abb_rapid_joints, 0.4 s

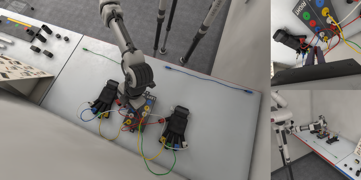R joints 46 102 -94 100 79 -79 76, 833 3 994, 35 -14 -92, 34 94 -2, 10. Torso joints 676. Base. Camera 873 119 1534, -21 -21 -95, -50 86 -7
MoveAbsJ [46.1,102.3,-93.9,100.0,79.4,-78.9,75.8], vmax, fine, tool0;
g_MoveTo 10.3;
Set_torso [675.5];
Set_base [0.0,0.0,0.0];

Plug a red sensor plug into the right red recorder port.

MoveAbsJ [48.7,102.8,-101.1,119.5,55.8,-75.7,96.5], vmax, fine, tool0;
g_MoveTo 0.3;
